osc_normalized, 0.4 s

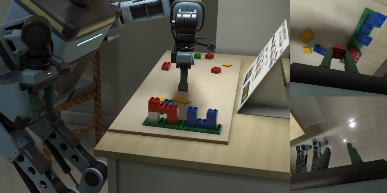R 293 -455 971, -1 0 -100, 0 -100 0, 46. L 503 47 910, -1 0 -100, 25 -97 0, 30. Base. Camera 956 -1356 1436, -36 86 -36, 92 39 0

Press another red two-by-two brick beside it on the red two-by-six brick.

[0.000, 0.000, 0.000, 0.000, 0.000, 0.000, 0.16, -0.037, -0.412, -0.058, 0.001, 0.004, -0.164, 0.98, 0.000, 0.000, 0.000]
